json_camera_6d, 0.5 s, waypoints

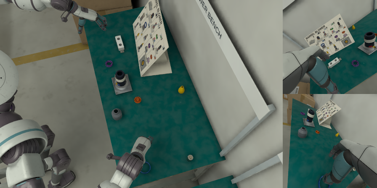R -2 281 1237, 2 46 89, 47 -79 40, 73, tips 21 11 153, 30 104 155, 5 105 155. L -284 -374 1485, 1 46 89, -98 19 -8, 119, tips 21 14 152, 30 -128 154, 6 -130 155. Base. Camera 1340, -2 -46 -89
{"right": {"position": [-0.002, 0.281, 1.237], "rotation": [-0.882, -0.408, 0.237, 0.471, -0.788, 0.397], "gripper": 0.073, "thumb": [0.021, 0.011, 0.153], "index": [0.030, 0.104, 0.155], "middle": [0.005, 0.105, 0.155]}, "left": {"position": [-0.284, -0.374, 1.485], "rotation": [0.207, 0.867, -0.453, -0.978, 0.190, -0.083], "gripper": 0.119, "thumb": [0.021, 0.014, 0.152], "index": [0.030, -0.128, 0.154], "middle": [0.006, -0.130, 0.155]}, "base": [0.000, 0.000, 0.000]}

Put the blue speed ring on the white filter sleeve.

{"right": {"position": [0.013, 0.354, 1.260], "rotation": [-0.871, -0.425, 0.245, 0.490, -0.778, 0.393], "gripper": 0.074, "thumb": [0.021, 0.010, 0.154], "index": [0.030, 0.104, 0.155], "middle": [0.005, 0.105, 0.155]}, "left": {"position": [-0.284, -0.374, 1.485], "rotation": [0.207, 0.868, -0.452, -0.978, 0.189, -0.084], "gripper": 0.119, "thumb": [0.021, 0.013, 0.152], "index": [0.030, -0.129, 0.154], "middle": [0.006, -0.130, 0.154]}, "base": [0.000, 0.000, 0.000]}
